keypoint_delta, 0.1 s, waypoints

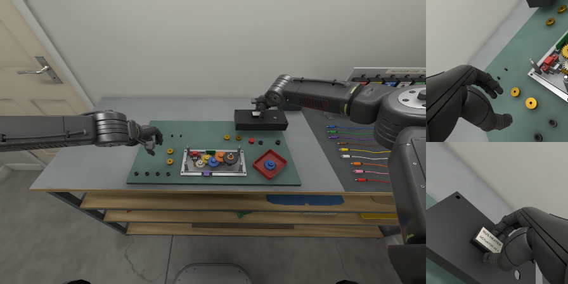R 203 452 556, 0 100 0, 1 0 100, 24, tips 13 21 104, 20 58 105, 5 58 105, -8 34 48, -18 34 44. L -196 432 352, 0 100 0, -19 0 -98, 34, tips 13 -16 104, 20 -62 106, 5 -63 105, -9 -34 56, -18 -33 50. Base. Head 0 49. Camera 558, 0 75 66, 100 0 0

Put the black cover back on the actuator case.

R494465493498500515498500486t503527489i498486496m500487494r500500499l500500500 L500500499499499505497499496t500499500i500500500m500501500r500500500l501500500 B500500500 E495500
